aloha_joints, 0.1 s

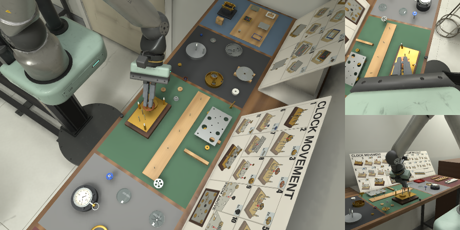R joints 4 24 35 128 -63 60 -35, 439 46 944, 22 -57 -79, -93 -37 0, 5. Torso joints 516. Base. Camera 693 -234 1586, -23 39 -89, 85 53 1
[0.067, 0.425, 0.603, 2.231, -1.102, 1.053, -0.615, 0.04, 0.516, 0.000, 0.000, 0.000]

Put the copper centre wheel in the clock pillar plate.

[0.061, 0.437, 0.597, 2.234, -1.115, 1.048, -0.599, 0.00, 0.516, 0.000, 0.000, 0.000]
